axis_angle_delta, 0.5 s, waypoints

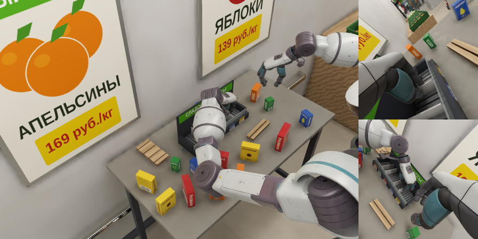R 619 -330 263, 0 0 -100, 88 47 0, 34, tips 21 31 153, 34 85 155, 9 85 154. L 765 -191 63, 17 -11 -98, -6 99 -12, 0, tips 21 -47 153, 33 -66 155, 10 -68 155. Base. Camera -105 829 1338, 55 -44 -70, -66 -75 -5

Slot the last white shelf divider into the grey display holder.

right position: 0.1 0.1 0.1; gripper: 5.6; thumb: 0.0 -1.1 0.0; index: 0.0 1.1 0.0; middle: 0.0 1.1 0.0
left position: -0.1 0.4 1.7; rotation: 0.04 0.11 0.99 0.5; gripper: 1.4; thumb: 0.0 0.8 0.0; index: 0.1 -1.4 0.1; middle: 0.1 -0.8 0.0
base: 0.0 0.0 0.0
